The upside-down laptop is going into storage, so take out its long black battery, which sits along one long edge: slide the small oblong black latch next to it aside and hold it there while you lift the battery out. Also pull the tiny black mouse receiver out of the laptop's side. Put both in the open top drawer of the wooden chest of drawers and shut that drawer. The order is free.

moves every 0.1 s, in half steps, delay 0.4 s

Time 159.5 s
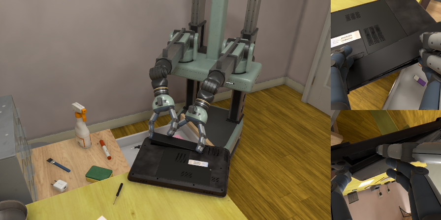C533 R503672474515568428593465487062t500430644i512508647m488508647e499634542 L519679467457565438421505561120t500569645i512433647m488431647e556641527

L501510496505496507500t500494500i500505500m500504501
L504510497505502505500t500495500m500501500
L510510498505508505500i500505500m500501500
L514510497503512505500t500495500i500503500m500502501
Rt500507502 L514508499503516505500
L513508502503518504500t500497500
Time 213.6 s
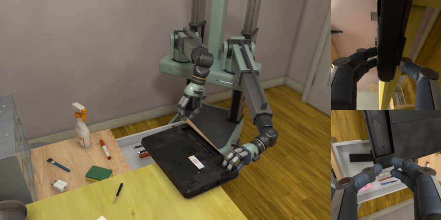C533 R523672502477594475411470467016t500484644i512516645m488516645e538620541 L556686437422512439509599508024t500521645i512480645m488479646e604675500

R465508511502518481500
L500498502
hold
hold
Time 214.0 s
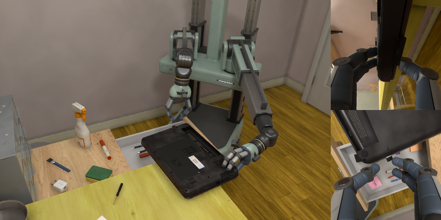C533 R514675505490598480402486484022t500480645i512519647m488519647e522621541 L556686437422512439509599508024t500521645i512480645m488479646e604675500

hold
R500506498
R499514496
R501522494500498500500
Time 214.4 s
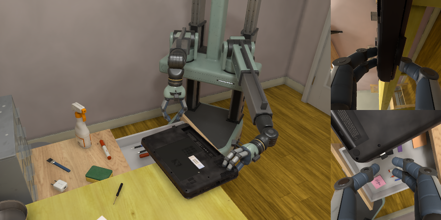C533 R510676506496598482401495491022t500480645i512519647m488519647e515621541 L556686437422512439509599508024t500521645i512480645m488479646e604675500

R501526494 L498498500
R501526496
R501524496
R500520498
R500516498 Li500526491m500532483
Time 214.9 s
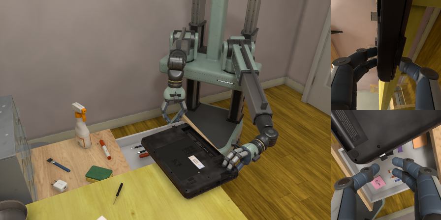C533 R510678505496598482401495491022t500480645i512519647m488519647e515623541 L556686437422512439509599508024t500521645i512480645m488479646e604675500

R498510498
R497506496
R499504494t500498501
R501502494498500500500t500497501
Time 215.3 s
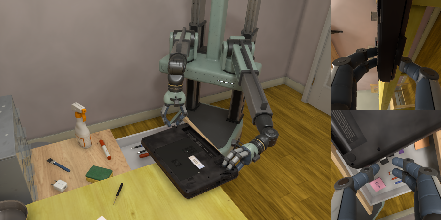C533 R510683505496598482401495490022t500480645i512519647m488519647e515627540 L556686437422512439509599508024t500521645i512480645m488479646e604675500

hold
Rt500496502
hold
Rt500495502
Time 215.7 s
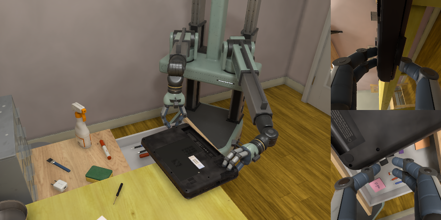C533 R510684504497598482401495490020t500482645i512519647m488519647e515628540 L556686437422512439509599508024t500521645i512480645m488479646e604675500

Rt500494502
hold
Rt500503501i500495500m500495500
R503502495
Rt500504500m500495500
R503500495498500500500t500504500i500495500m500495500
R503500495t500504500i500495500m500495500
Rt500499501i500499500m500495500
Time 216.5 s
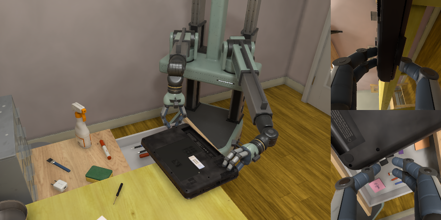C533 R510684504496598482401495490019t500483645i512518647m488518647e515628540 L556686437422512439509599508024t500521645i512480645m488479646e604675500

Ri500500499m500495500
Rm500495500
Rm500495500
Rt500506498i500492498m500495498
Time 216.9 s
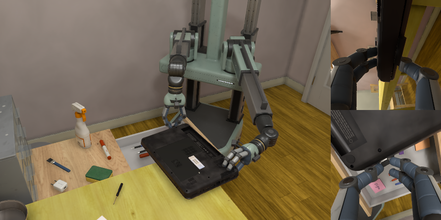C533 R510684504496598481401494490008t500488645i512515647m488512647e515628540 L556686437422512439509599508024t500521645i512480645m488479646e604675500

Rt500521489i500481492m500485491
Rt500532479i500471486m500477485
Rt500533476i500468482m500478485 Lm500533482
R500498500t500531478i500466482m500482488
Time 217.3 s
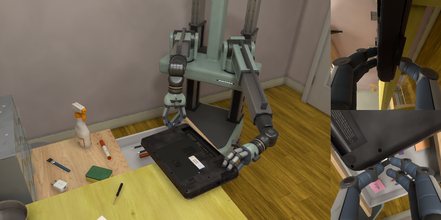C533 R510684504496598481401494490006t500489645i512516647m488507647e515628540 L556686437422512438509599508024t500521645i512480645m488479646e604675500

R502498500500500500500
Rt500529480m500484490
Ri500465481
hold
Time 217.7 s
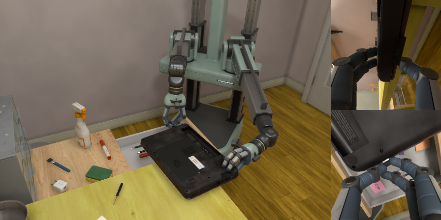C533 R510684504496598481401494490000t500493643i512515647m488497641e515628540 L556686437422512439509599508024t500521645i512480645m488479646e604675500

hold
R499498504
R496498509
R493498514
